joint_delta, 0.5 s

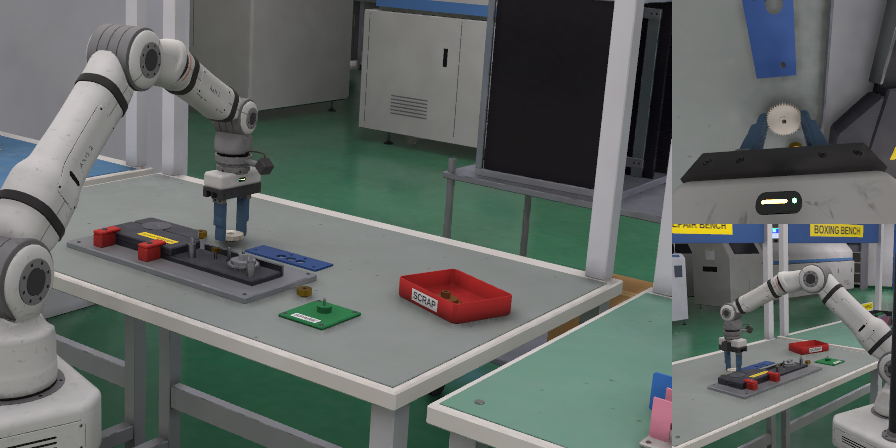R joints -29 41 77 1 63 -77, 614 312 24, -1 1 -100, -96 -27 1, 47. Torso joints 385. Camera -448 -1467 592, 57 78 -25, 81 -58 5

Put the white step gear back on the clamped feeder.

R531387596500518469490
